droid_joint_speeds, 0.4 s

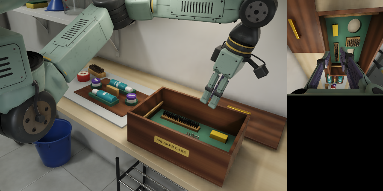R joints -13 116 86 93 66 106 8, 630 -254 150, 1 24 -97, -100 -1 -1, 30. Torso joints 599. Base. Camera 72 -437 462, 69 53 -49, 62 -79 3

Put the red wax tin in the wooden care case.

[-0.73, -0.03, -0.32, 0.56, 0.10, 0.01, 0.61, 0.75, 0.000, 0.000, 0.000, 0.000]
